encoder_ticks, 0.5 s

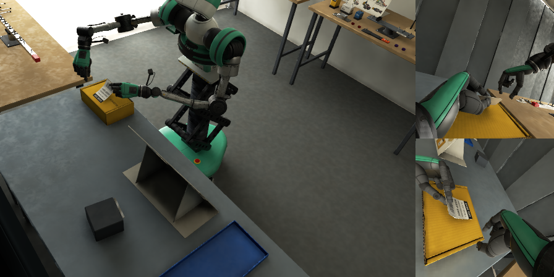R joints 65 47 -44 86 78 -73 -19, 601 -222 940, -1 1 -100, 71 70 0, 14, tips 15 26 125, 15 67 126, 7 43 75, -10 40 66, -21 39 60. L joints 21 13 -41 103 -28 -11 99, 537 -104 934, 39 -88 -27, -82 -21 -53, 0, tips 16 -39 123, 17 -49 125, 6 -45 63, -10 -43 56, -22 -42 51. Torso joints 230. Base. Camera 1292 1199 2059, -55 -46 -70, -72 68 12
2787,2582,1553,3021,2933,1223,1832,14,15,26,125,15,67,126,7,43,75,-10,40,66,-21,39,60,2290,2198,1584,3215,1730,1921,3179,0,16,-39,123,17,-49,125,6,-45,63,-10,-43,56,-22,-42,51,230,0,0,2048

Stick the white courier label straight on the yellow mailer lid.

2787,2582,1553,3021,2932,1223,1832,14,15,26,124,15,67,125,7,43,75,-10,40,66,-21,39,59,2265,2187,1594,3206,1717,1940,3171,0,21,-52,119,19,-37,120,6,-45,63,-10,-43,57,-21,-42,51,230,0,0,2048
